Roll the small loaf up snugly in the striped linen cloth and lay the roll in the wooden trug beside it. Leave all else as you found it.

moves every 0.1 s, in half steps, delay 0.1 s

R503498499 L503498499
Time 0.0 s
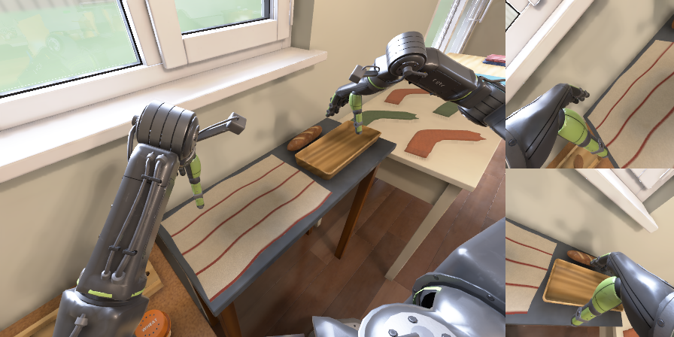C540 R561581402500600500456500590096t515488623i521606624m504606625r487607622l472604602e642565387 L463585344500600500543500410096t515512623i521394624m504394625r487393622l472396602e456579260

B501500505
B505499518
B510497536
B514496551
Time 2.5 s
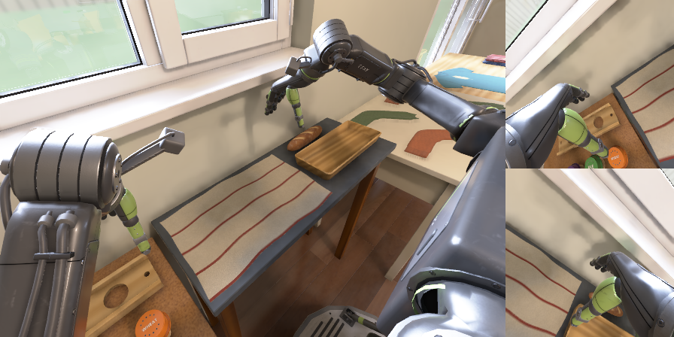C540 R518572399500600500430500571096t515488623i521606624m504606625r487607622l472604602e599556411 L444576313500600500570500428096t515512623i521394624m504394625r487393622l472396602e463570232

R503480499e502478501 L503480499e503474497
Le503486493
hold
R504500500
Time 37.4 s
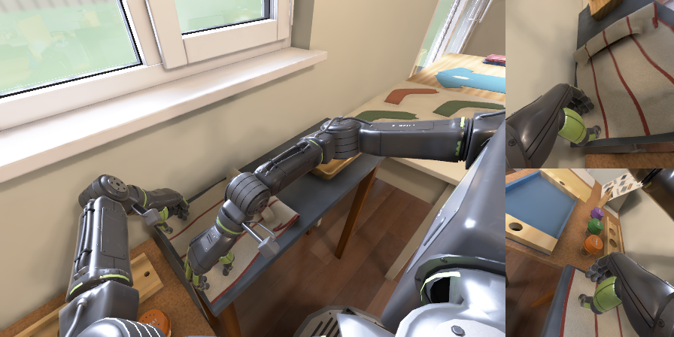C540 R474625312500600500413500450034t515522624i521571625m504571626r488572621l473574609e552578375 L442625349500600500450500413034t515478624i521428625m504429625r487428622l473426609e462577264

hold
R504496500
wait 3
R502502501 L502500501
R502506501 L502506501500502500500
R503510499498500499500 L504510502
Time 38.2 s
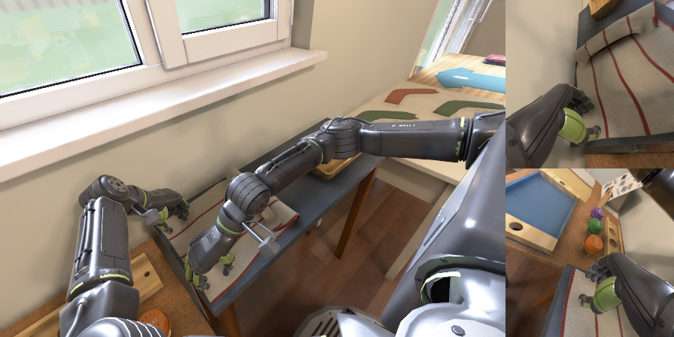C540 R474625312500600500413500450034t515522624i521571625m504571626r488572621l473574609e552578375 L441626349500600500450500413034t515478624i521428625m504429625r487428622l473426609e462577264

R503514499 L504512500
R503512499500500500500 L504512500
R504510502 L503508499
R504510502 L503508499
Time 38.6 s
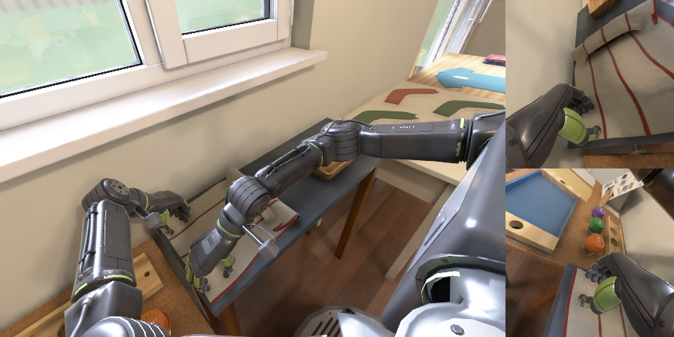C540 R474627312499600500413499450034t515522624i521571625m504570625r488572621l473574609e552580374 L442628350500600500449500414034t515478624i521429625m504429625r487428622l473426609e462578265

Rm501501500
Rm501501500
hold
Rm500502500
Rt500504500i500496500m500496500r500496500l500494500 L502508501t500495500i500504500m500504500r500506500l500504500
R507508503 L504508502
R508508506i500495500r500495500 L505508504m500505500r500506500l500504500
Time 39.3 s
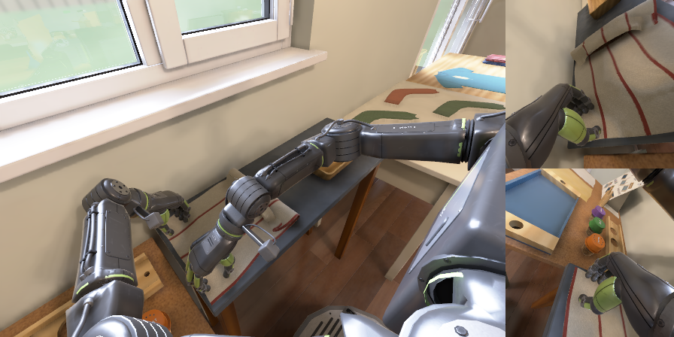C540 R474627312500600500413499450034t515522624i521571625m504571625r488571621l473573609e552580374 L442628350500600500449500414033t515478624i521429625m504430625r487429622l473427609e462578265

R510506507t500504500i500495500m500496500r500496500l500495500 L507506505t500494500i500504500m500505500r500506500l500505500
R510506507i500495500m500496500r500496500l500495500 L507506505i500504500m500505500r500506500l500505500
R510506507t500503500i500495500m500496500r500496500 L507506505t500494499m500505500r500506500l500505500
R511508505t500503500i500495500m500495500r500496500l500496500 L508506506t500493499i500504500m500505500r500506499l500506500
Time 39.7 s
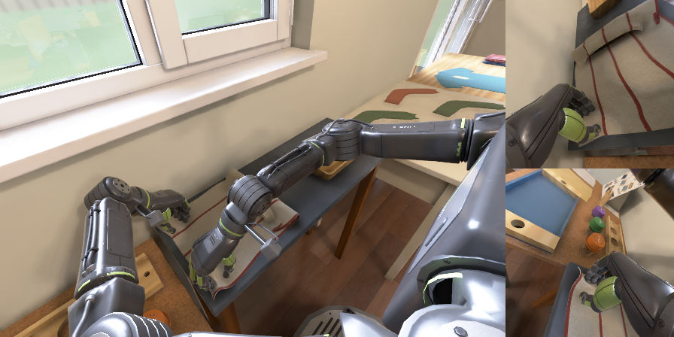C540 R475627312499600500413499450023t515527624i521565625m504565625r488565621l472565609e553580375 L442628351500600500450500414024t515475625i521435625m504436625r487438622l472433609e462578266

R511508505t500503500i500495500m500496500r500496500l500496500 L508506506i500504500m500505500r500506500l500506500
R511508505t500503500i501495500m500495500r500496500l500496500 L507504505t499495500i500503500m500504500r500506500l500506500
R511506505t500503500i501495500m500495500r500496500l500496500 L507506505t498496500i500503500m500504500r500505500l500506500
R511508505t500503501i501494500m500495500r500495500l500496500 L506506507t498495500i500503500m500505500r500506500l500506500
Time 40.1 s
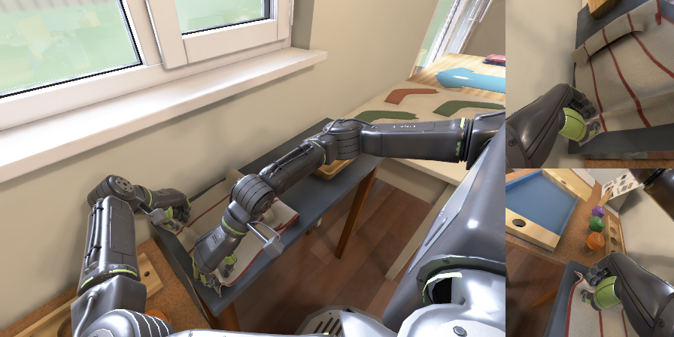C540 R476627313499600499413499450014t515531624i520560626m504560625r488560621l472560609e554580377 L443628352500600500450500414014t517470624i521440625m504442625r487445622l472440610e462578267

R512508503t500503501i500494500m500495500r500495500l500496500 L506506507t498499499i500503500r500506500l500506500
R512508503t500498500i500499500m500495500r500495500l500496500 L506506507i500504500m500505500r500505500l500506500
Rm500495500r500495500l500496500 Lm500505500l500505500
Rm500495500r500495500l500495500 Lt498499500i500503500m500504500
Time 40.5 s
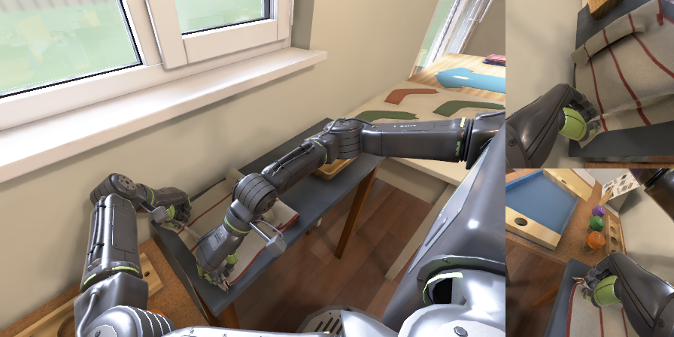C540 R477627314499600500413499450004t515536624i521555626m504554625r488555622l472556609e554580378 L444628353500600499449500414010t517471624i521444625m504448625r487452622l472448610e462578268

R506506501m500495500r500495500l500495500 Li500503500m500504500
Rt500500501i500499500m500497500 Li500503500
Rt501507499i500496499m500499499 Li500503500
Rt502514496i500493498m500498498r500498500 Li500503500
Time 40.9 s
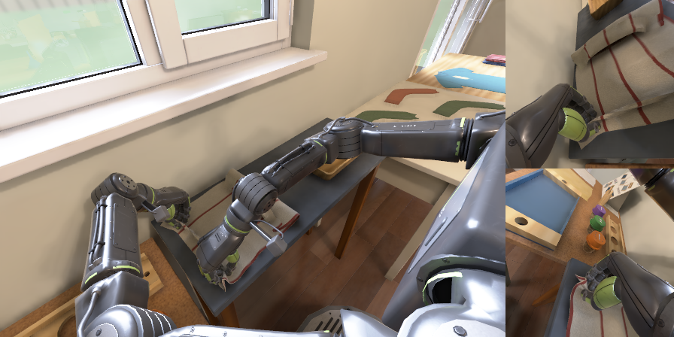C540 R477627314499600500413499450005t514532624i521555625m504549625r488549622l472550609e555580378 L444628353500600500449500414006t517471625i521448625m504452625r487453622l472451610e462579268

Rt502518494i499491497m500496498 Li500503500
Li500504500
Lt498494499i501500500
Ri500492497 Lt498487497i500503498m500502499
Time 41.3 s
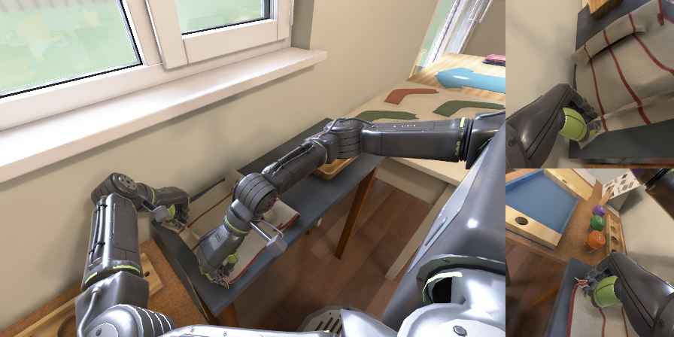C540 R477627314499600500413499450000t515538623i520552625m504549625r488547622l472549609e555580378 L444628353500600500449500414004t517471625i521451625m504453625r487453622l472451610e462578268

Rt502514495m501495498 Lt499481495i499505497m500504498
Lt499480494i499506497m501505498
hold
L502502501
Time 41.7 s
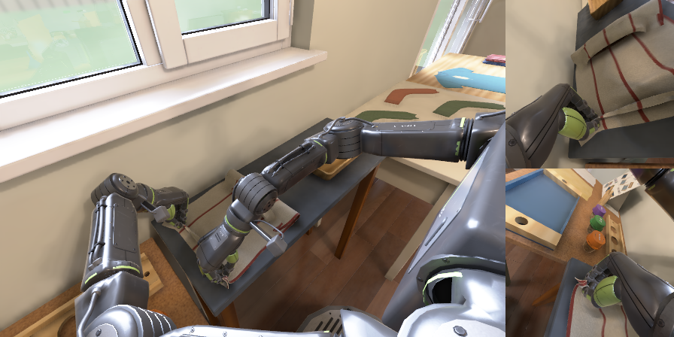C540 R477627314499600500413499450000t515538623i521552625m504549625r488547622l472549609e555580378 L444628353500600500449500414000t518467624i520453624m504456624r487453622l472451610e462579268

R506498501 L504498500502500501500i500507497m500502499
R509488504 L508488501504500502500t499481494
R512472512 L513472506504500502500i499508497
R516454518 L519454511505500504500t499480494
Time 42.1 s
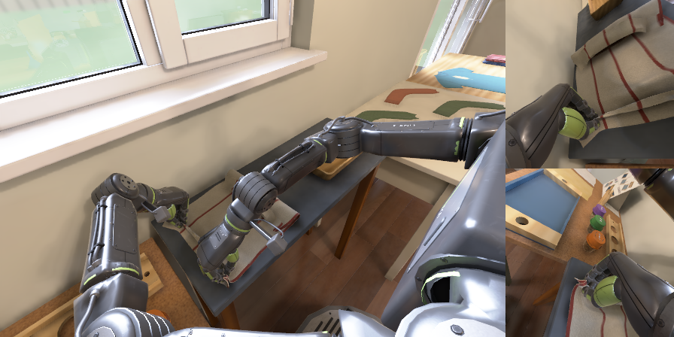C540 R478626315500600500413500450000t515538623i521552625m505549625r488547622l472549609e555579379 L445627354500600501449500414000t518467624i521453624m505457624r487453622l472451610e462578266

R526438526e514456534 L527440518505500504500
R535430535e519450541 L535432526505500504500
R545430543e530458546 L542428538505500504500
R553434549 L548432545
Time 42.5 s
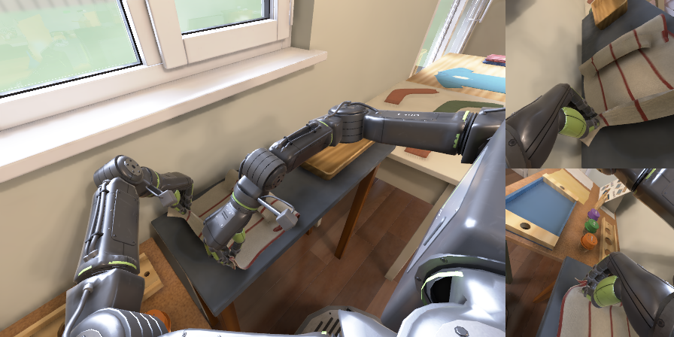C540 R484613321500600500413500450000t515538623i521552625m505549625r488547622l472549609e560570388 L450614358496600504449502414000t518465625i520451625m505456624r487453622l472451610e461573267

R559438556 L556436552
R563444562 L562442557
R568454564 L565450561
R571462568 L569460562e512474558
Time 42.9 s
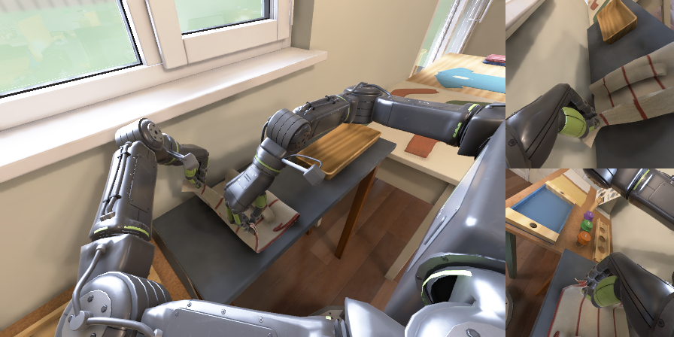C540 R495601332500600500413500450000t515538623i521552625m505549625r488547622l472549609e570566397 L461602369496600505449502414000t518465625i520451625m505456624r487453622l472451610e462569275

R575474569 L572472566
R576484572 L573484568
R574500571e597498538 L573500568502500501500
R573514568e602504531 L570514565
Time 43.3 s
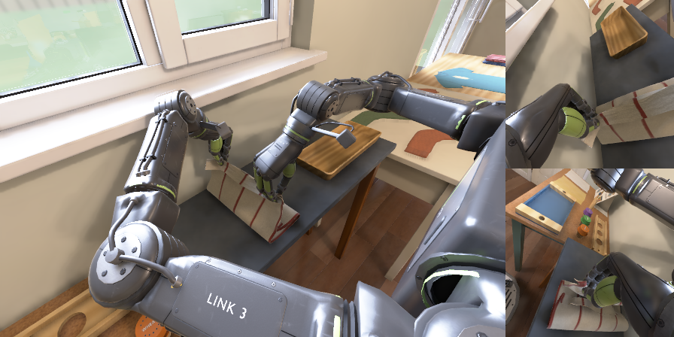C540 R513595349499600500413499450000t515538623i521552625m505549625r488547622l472549609e594564410 L478596385496600505449502414000t518465625i520451625m505456624r487453622l472451610e467565292

R570528565e597520518 L565528561
R565536561e596522511 L560538557
R558546553 L553546549
R550550546501500498500 L546550540
